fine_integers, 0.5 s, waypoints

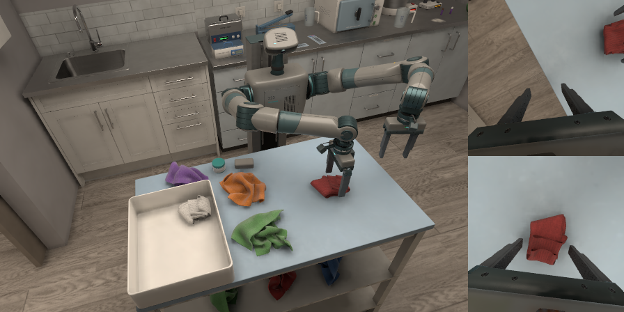R 654 31 878, 0 0 -100, -99 11 0, 121. L 628 289 929, 0 0 -100, -32 -95 0, 80. Base. Camera 1373 -486 1761, -74 13 -66, 23 97 -7
65392,3133,87832,-20934,23400,33,12149,62829,28920,92921,30965,-5031,-18,8014,0,0,0

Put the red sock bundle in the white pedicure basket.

65389,3122,85432,-20902,23430,20,12149,62823,28944,92915,30970,-5032,-17,8014,0,-4,0
